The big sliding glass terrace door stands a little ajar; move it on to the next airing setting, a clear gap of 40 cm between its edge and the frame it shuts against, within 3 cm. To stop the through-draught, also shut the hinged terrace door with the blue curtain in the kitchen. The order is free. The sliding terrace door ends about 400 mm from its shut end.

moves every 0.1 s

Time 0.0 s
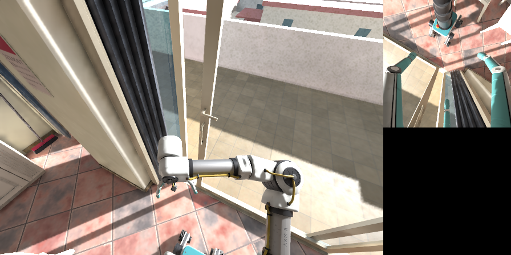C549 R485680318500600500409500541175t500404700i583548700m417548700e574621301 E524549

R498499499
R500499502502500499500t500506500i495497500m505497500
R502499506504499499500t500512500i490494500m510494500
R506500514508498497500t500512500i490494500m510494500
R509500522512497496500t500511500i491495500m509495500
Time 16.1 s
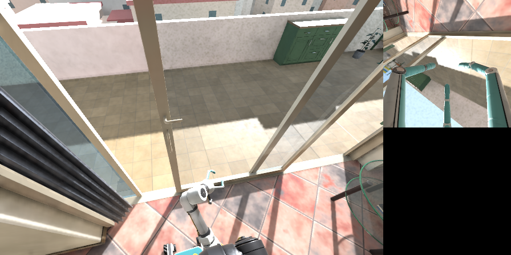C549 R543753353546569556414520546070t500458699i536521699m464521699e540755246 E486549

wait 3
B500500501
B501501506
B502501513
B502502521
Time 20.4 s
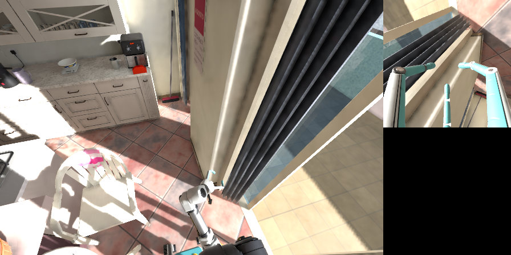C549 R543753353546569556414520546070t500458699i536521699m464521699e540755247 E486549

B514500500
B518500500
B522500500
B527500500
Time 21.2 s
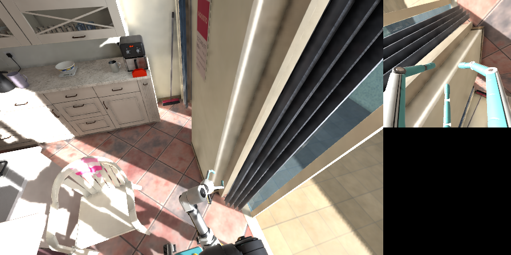C549 R543753353546569556414520546070t500458699i536521699m464521699e540755246 E486549

B547501500
B551500499
B554500499
B557500500
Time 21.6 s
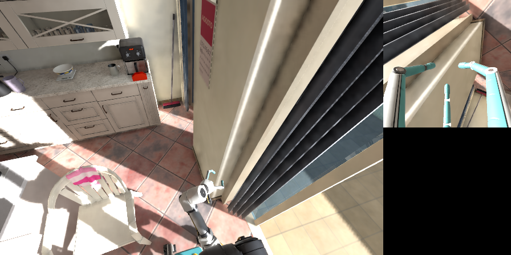C549 R543753353546569556414520546070t500458699i536521699m464521699e540755246 E486549

B560500500
B563500499
B566500499
B569501500
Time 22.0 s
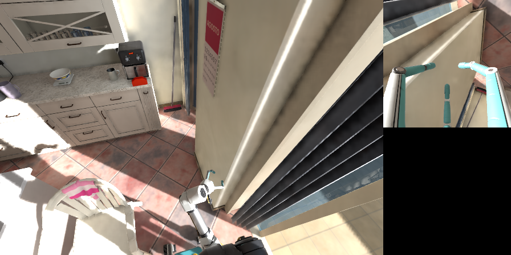C549 R543753353546569556414520546070t500458699i536521699m464521699e540755246 E486549

B571501500
B573500499
B574500499
B576500499
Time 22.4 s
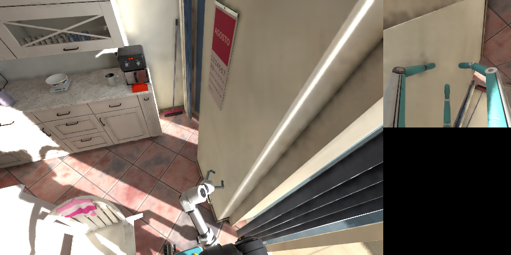C549 R543753353546569556414520546070t500458699i536521699m464521699e540755246 E486549

B577501500
B579501499
B580501499
B580500499
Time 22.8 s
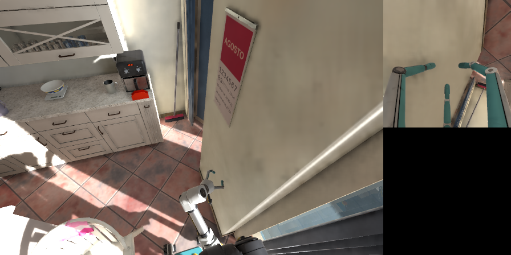C549 R543753353546569556414520546070t500458699i536521699m464521699e540755246 E486549

B580500500
B580500500
B580500499
B580500499
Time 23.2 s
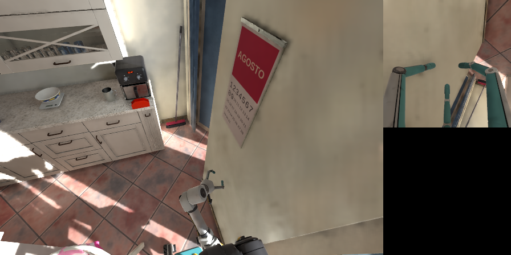C549 R543753353546569556414520546070t500458699i536521699m464521699e540755246 E486549

B579501499
B578501500
B577501499
B576500499
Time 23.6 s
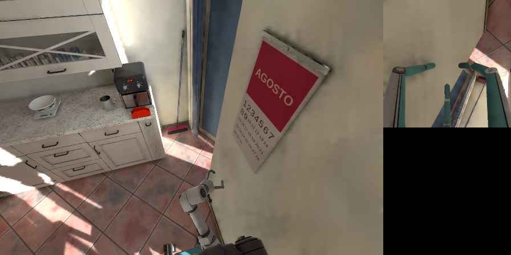C549 R543753353546569556414520546070t500458699i536521699m464521699e540755246 E486549

B574500499
B572500500
B570500500
B568500499
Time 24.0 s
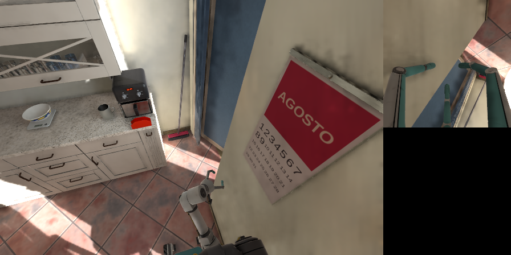C549 R543753353546569556414520546070t500458699i536521699m464521699e540755246 E486549

B565500499
B562501499
B559501500
B556501500
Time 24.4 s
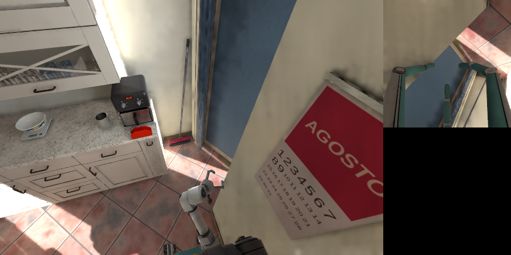C549 R543753353546569556414520546070t500458699i536521699m464521699e540755246 E486549

B553500500
B549500499
B545500499
B541500500
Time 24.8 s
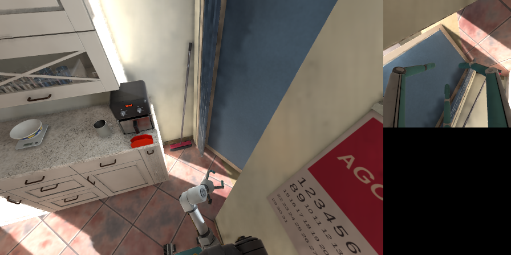C549 R543753353546569556414520546070t500458699i536521699m464521699e540755246 E486549

B538500500
B534500500
B530500500
B525500500
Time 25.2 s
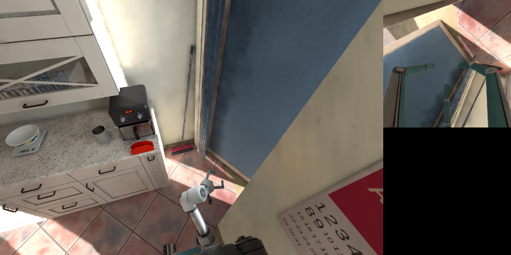C549 R543753353546569556414520546070t500458699i536521699m464521699e540755246 E486549

B521500500
B516500500
B512500500
B507500499
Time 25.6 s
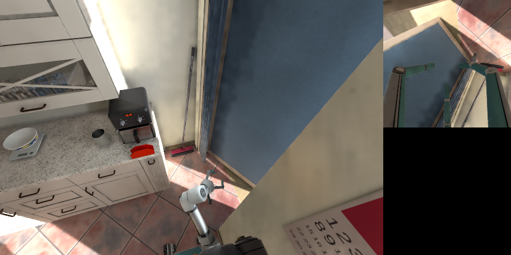C549 R543753353546569556414520546070t500458699i536521699m464521699e540755246 E486549

hold
hold
hold
B502502498
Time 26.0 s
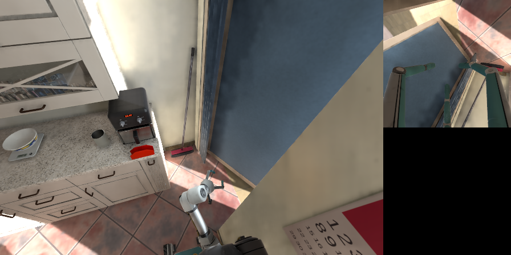C549 R543753353546569556414520546070t500458699i536521699m464521699e540755246 E486549

B508507494
B517515487
B527524480
B536532474
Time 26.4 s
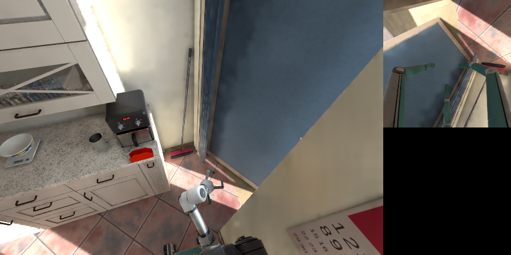C549 R540753353546569556414520546070t500458699i536521699m464521699e536755246 E486549

B543538469
B547541465
B551543463
B553544461
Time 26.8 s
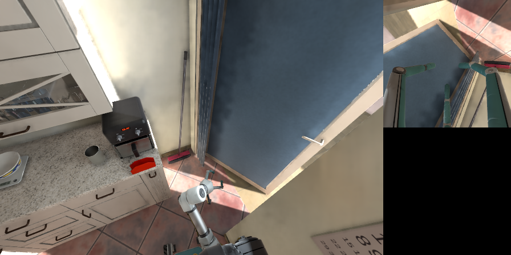C549 R541753353546569556414520546070t500458699i536521699m464521699e538755246 E486549

B553544461
B550542463
B546539466
B540534470
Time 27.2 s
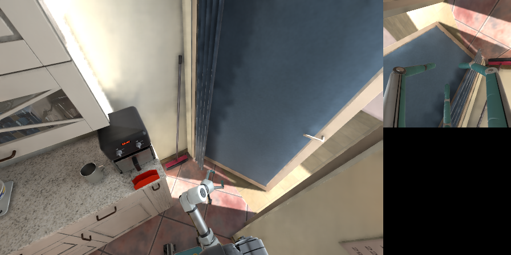C549 R543753353546569556414521546070t500458699i536521699m464521699e541755246 E486549

B533529476
B525522482
B515514489
hold
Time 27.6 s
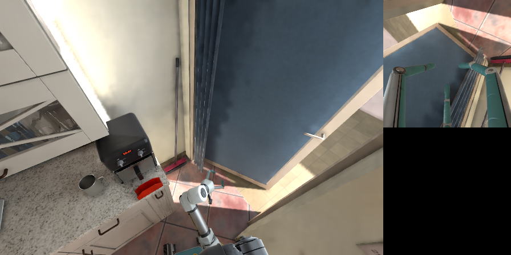C549 R544753353546569556414521546070t500458699i536521699m464521699e543755246 E486549

hold
hold
hold
hold
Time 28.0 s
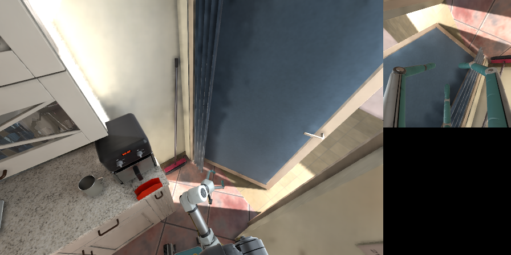C549 R543753353546569556414520546070t500458699i536521699m464521699e540755246 E486549

hold
R499498499i501501500m499500500
R504496500502502501500t500494500i506504500m494503500e492499496
R511492502504503502500t500488500i511506500m489506500e486498492
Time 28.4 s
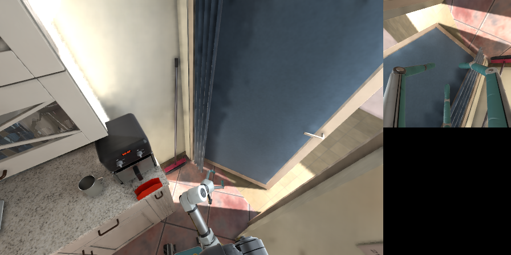C549 R543753353546569556414520546073t500457699i537522699m463521699e539755246 E486549

R522487503507506505500t500484500i514508500m486508500e488498493
R531482505509509506500
R540478507512512508500
R547474509514513509500
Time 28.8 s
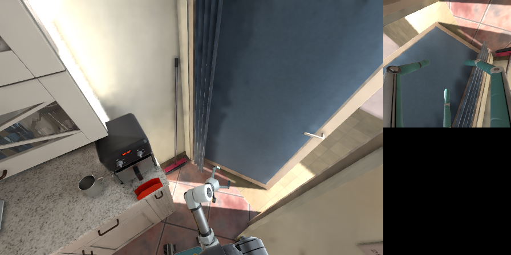C549 R552748355547567557417511555104t500441699i551529699m450529700e537755245 E486549

R551471511515514510500
R553471511515515511500
R553471511516515511500
R553471511516515510500
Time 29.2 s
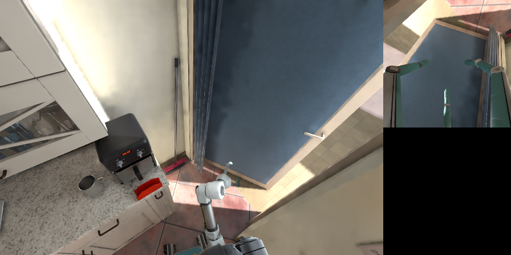C549 R568740359548563561427491568105t500441699i551529699m449529700e539755249 E486549

R554471511516515510500
R554470512516515510500
R554471512515515510500
R554471512515515510500
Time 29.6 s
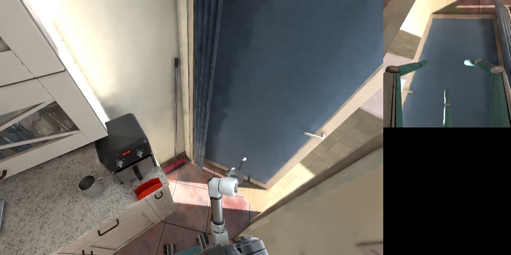C549 R586731363551558563441471575105t500441699i551529699m449529700e540755257 E486549

R554471512515516511500
R555472512516516511500
R555472513516515511500
R555473513516515510500
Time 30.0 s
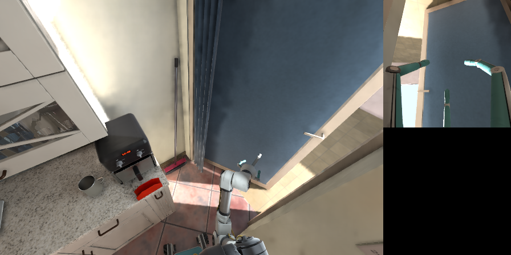C549 R604722367555554563459452577105t500441699i551529699m449529700e543753269 E486549

R555472513516515510500
R556472514516515510500
R557473514515515511500
R557473514515515511500
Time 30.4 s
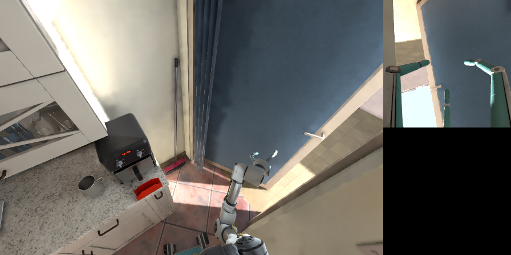C549 R622713372559550563477435573105t500441699i551529699m449529700e547749283 E486549

R558473515516516511500
R558474516516516510500
R559474516516515510500
R560475517515515510500
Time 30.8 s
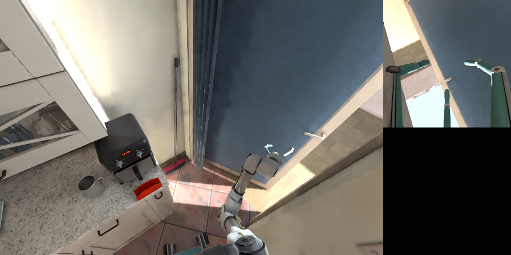C549 R641705377564547561498422563105t500441699i551529699m449529700e552742297 E486549

R562475518515515510500
R563477519515515510500
R563478520515515510500
R563480521515514510500
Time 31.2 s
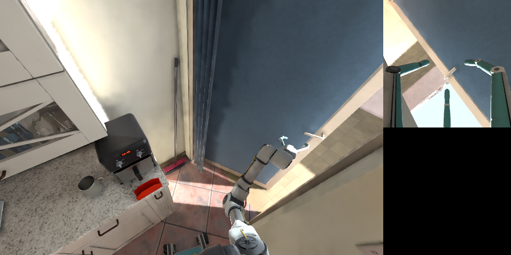C550 R661698383568545557517414548105t500441699i551529699m449529699e560732310 E486549

R563483523514513509500
R563487524513512509500
R558493524511510507500
R552498523509508505500
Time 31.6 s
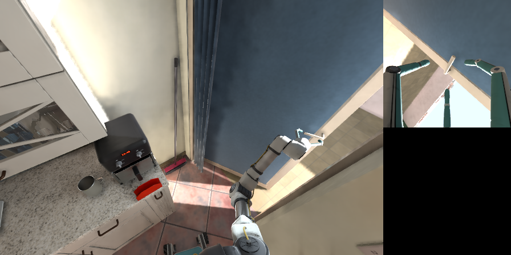C550 R682694391571545554531411532105t500441699i551529699m449529700e569720319 E486549

R539502519506505503500
R528504514
R515503508
hold
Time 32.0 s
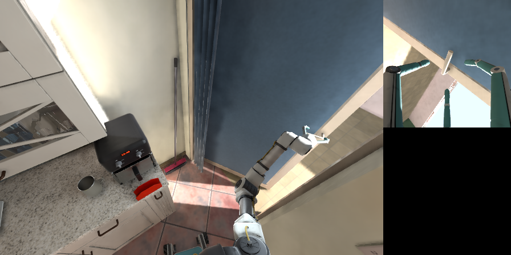C550 R693696396572544553535410526105t500441699i551529699m449529700e574715321 E486549

hold
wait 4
R500497499
hold
R500497498
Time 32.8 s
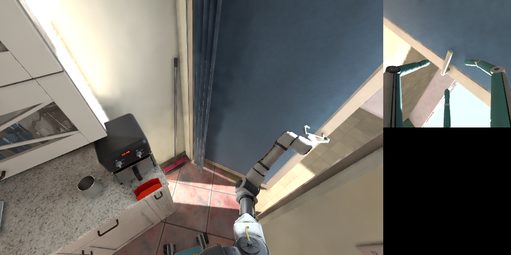C550 R693696397573544553535410526105t500441699i551529699m449529700e575715321 E486549

hold
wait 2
R503501502t500504500i497498500m502499500
R508504506t500509500i492496500m507496500
R517510512501501500500t500513500i489494500m510494500
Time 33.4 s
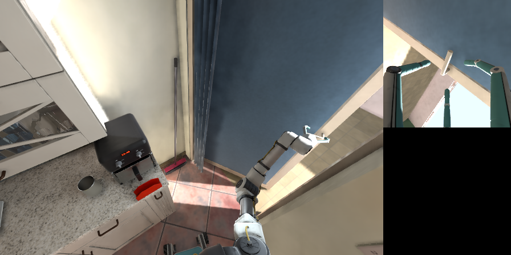C550 R694696397573544553535410526098t500445699i548528699m451528699e576714321 E486549

R524514517t500513500i489494500m510494500
R528518520t500512500i490494500m510494500
R528519520t500512500i490494500m510494500
R524517517500500500500t500512500i490494500m510494500
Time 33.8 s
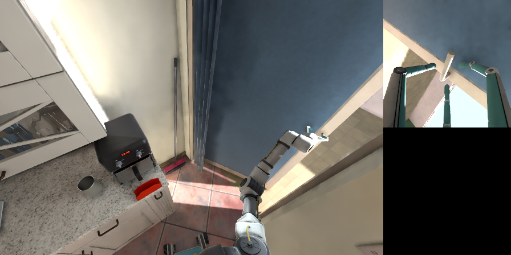C550 R702702403573544553536410525067t500462699i535520699m465520700e581711321 E486549

R518513513t500512500i490494500m510494500
R510507507t500511500i490494500m511494500
R504503503t500511500i490495500m511494500
Rt500511500i491495501m510494500
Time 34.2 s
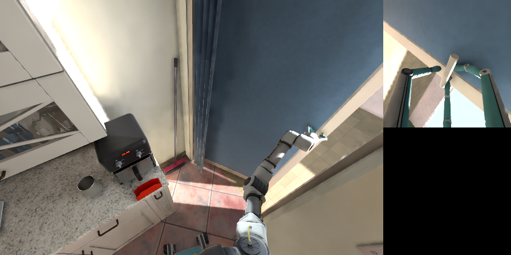C550 R707705407573544553536410525037t500477699i521512699m477515700e584708321 E486549

Rt500511500i490494500m510493499
Rt500511500i490494500m510492499
Rt500504500i496497500m510492499
Rt500504500i496498500m504495500
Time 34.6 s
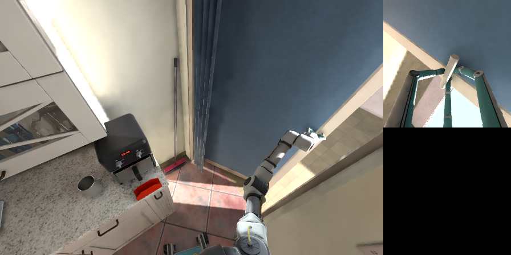C550 R707706407573544553535410525012t500490699i510506699m487510700e585708321 E486549

Ri498499500m504495499
Rt500502499i497498499m503495498
Rt500508497i488493496m513489495
R496499495500501500500t500514494i481489491m521485490
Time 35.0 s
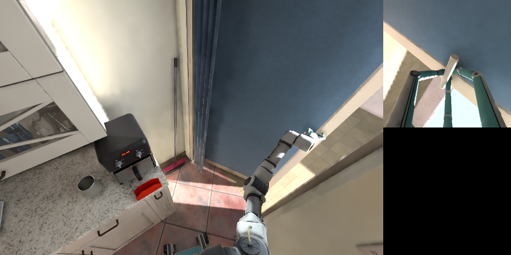C550 R707706407573544553535410525001t500494698i504503698m494508698e585708321 E486549

R493499491500502501500t500515494i481489491m521484490
R489499485500503501500t500507498i490494496m509491496
R485499480500504501500t500505499i492495497m506492497
R479499474499505501500
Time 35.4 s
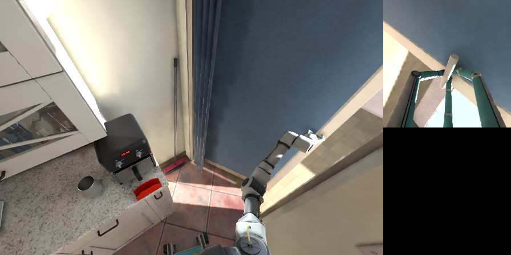C550 R705706403574544550537410524000t500495698i504503698m496507698e582710321 E486549

R475499468499506502500t500504499i493495497
R470499462499507502500t500503499i495496498m504492498
R465498457499508502500t500496502i503501501m497496501
R461499455499508502500m496495501
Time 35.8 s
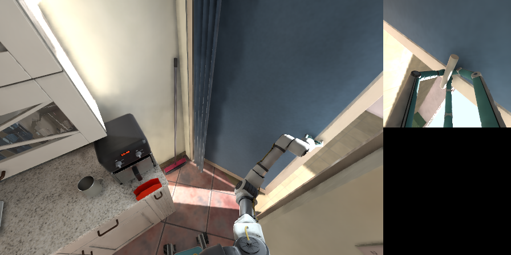C550 R696706392576546545540411523003t500493699i505504699m494509700e574717319 E486549

R459499453499509502500i503501501m496494501
R458499453499509502500m497492500
R457499454499509501500m498491499
R456499455499508501500
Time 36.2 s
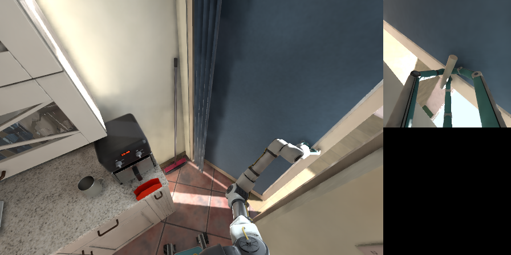C550 R683705377579548538543412520006t500492700i507504700m492507700e563724317 E486549

R455500456499508501500m499491499
R454500458499508501500m499491499
R454500459500508501500m499491499
R455500462500507501500
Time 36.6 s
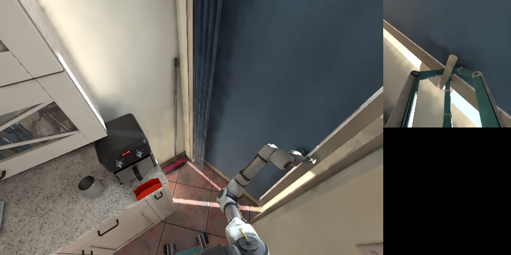C550 R670705364582548531545413517006t500492700i507504700m491506700e551729313 E486549

R456500464500506501500m500490498
R457501467500506501500
R458501469500505500500
R460501472500505500500
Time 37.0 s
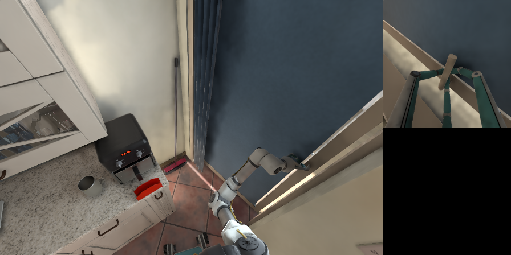C549 R657705354583549527547413514005t500492700i507504700m491504700e540733309 E486549

R462501474500505500500m501491499
R464501476500504500500
R465500478500504499500
R467500479e476507481
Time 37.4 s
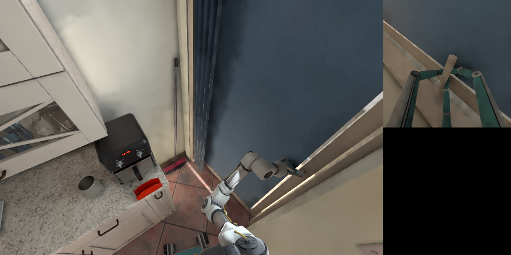C549 R646706347585548523547412513004t500492700i507504700m492502700e530735304 E486549

R469500481501503499500m501494499e478506481
R472500483501503499500
R474500485m501496499
R476499487500502499500e490507483
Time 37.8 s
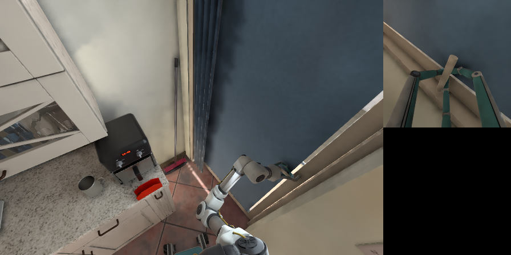C549 R637706342586547521546412511003t500491700i507504699m493501699e522737298 E486549

R478499488m501498499e500511482
R481498489500502499500m501499499e507513481
R484499490m500503500e508512483
R487499492i503503502m500504501e508510485
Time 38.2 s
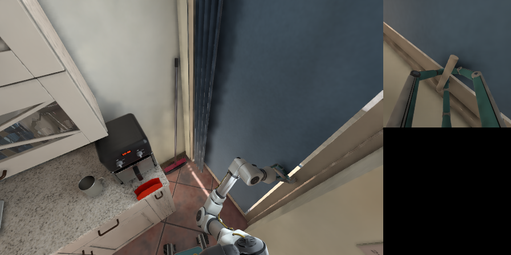C549 R631706338586547519546412510003t500491700i507504700m493503699e522741292 E486549

R487499492501501500500i501501500m500503500e507509487
R488498494m499501500e505506491
hold
R495499497m498495500
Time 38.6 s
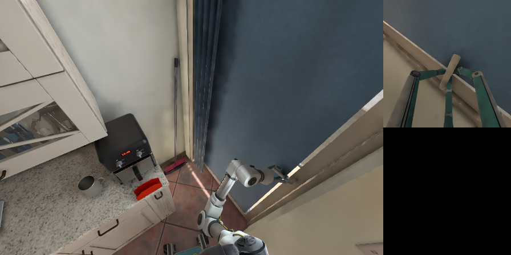C549 R628706337586547519546412510008t500491700i508505699m493511700e523743289 E486549

Rm499493499
Rm499491499
Rm499490498
R498498498t500495499i504502500m494492498
R499498499t500490500i509505500m488494498
R500497500t500485500i513507500m481497498
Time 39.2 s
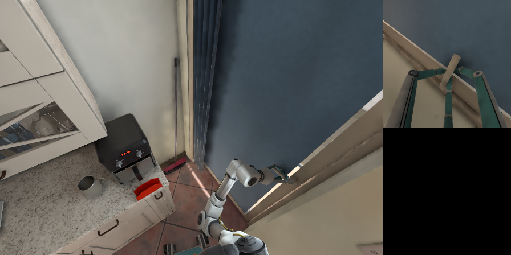C550 R628706337586547520546412510014t500486699i511507699m491510699e523743288 E486549

R500497499t500483500i515508500m474500499
R499496498t500483500i515509500m470504499
R495495497t500485500i514508500m471506498
R490493495m478505498
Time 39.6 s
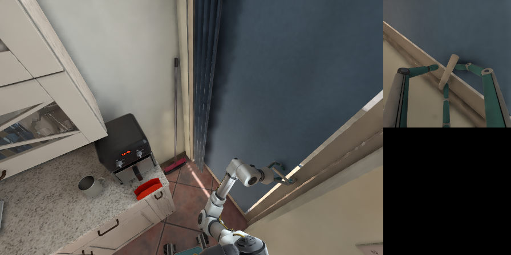C550 R628705337586547519546412510059t500465700i529517699m464517697e524743289 E486549

R483490492i506504500m484504500e496499500
R478487489m495502501e503502497
R473483485m511501502e504503496
R471482483m515500502e499500498
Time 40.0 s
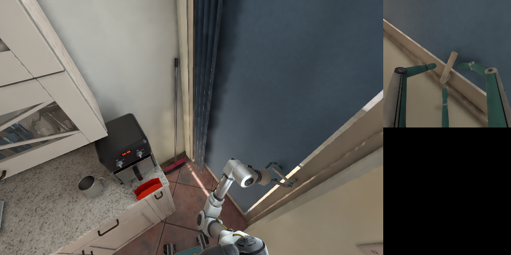C549 R622702335586547519546412510075t500461700i535520699m453521698e523743289 E486549

R473482481m512499502
R476485483m506499501
R482488486
R488491490
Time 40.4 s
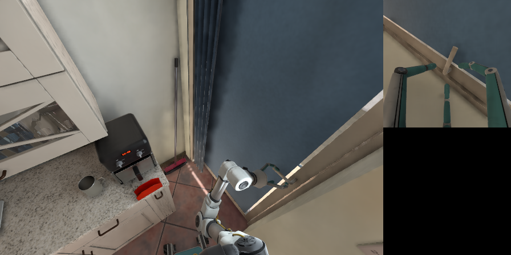C549 R615697330586547519546412509068t500461700i535520699m465520700e520742289 E486549

hold
hold
R498499498
hold
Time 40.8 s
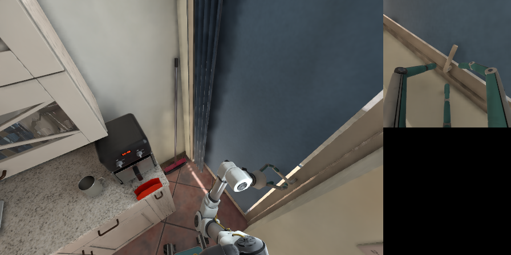C549 R613696329586547519546412509067t500461700i535520699m465520700e519742289 E486549

hold
hold
hold
hold
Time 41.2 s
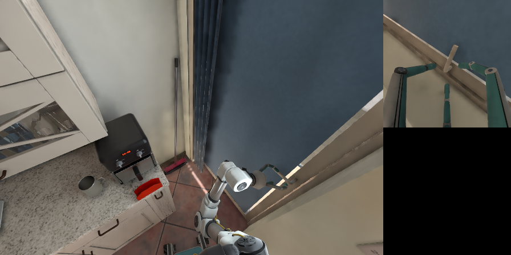C549 R613696329586547519546412509067t500461700i535520699m465520700e519742289 E486549

hold
hold
hold
hold
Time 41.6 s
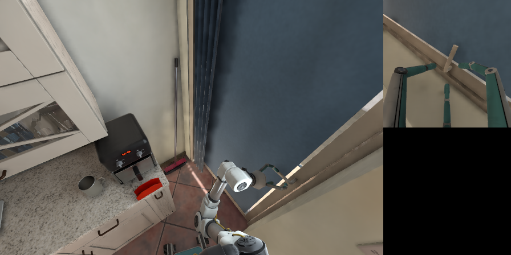C549 R613696329586547519546412509067t500461700i535520699m465520700e519742289 E486549

done
